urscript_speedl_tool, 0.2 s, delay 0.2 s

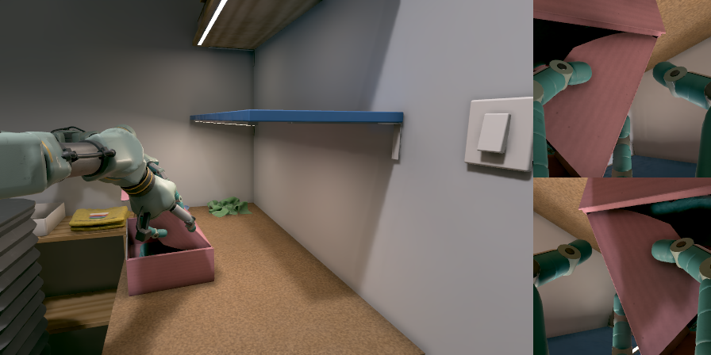R -199 228 719, 25 70 67, -87 -15 47, 61, tips 0 -39 146, 33 19 147, -33 19 147. L -320 229 1015, 64 70 -31, 28 15 95, 62, tips 0 39 147, 34 -20 147, -33 -20 147. Base. Camera 385, 0 17 99, 100 -1 0

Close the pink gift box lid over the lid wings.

speedl(in_tool([0.021, 0.007, 0.001, 0.04, 0.09, -0.02]), a=5) # right
rq_move(143) # right
set_thumb([0.000, 0.000, 0.000]) # right
set_index([0.008, 0.002, 0.000]) # right
set_middle([0.000, 0.000, 0.000]) # right
speedl(in_tool([0.025, -0.004, 0.003, -0.02, 0.08, 0.06]), a=5) # left
rq_move(143) # left
set_thumb([0.000, 0.000, 0.000]) # left
set_index([0.000, 0.000, 0.000]) # left
set_middle([0.000, 0.000, 0.000]) # left
set_base([0.000, 0.000, 0.00])
